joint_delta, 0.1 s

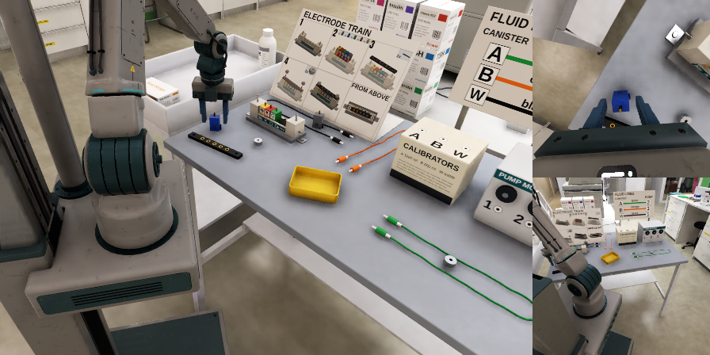R joints -85 32 -28 113 23 40 -30, 275 408 39, 0 0 -100, 96 -30 0, 52. Torso joints 534. Base. Camera 162 -617 637, 20 75 -62, 97 -23 4

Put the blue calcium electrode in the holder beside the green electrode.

R500500500500501500502500 B500500500
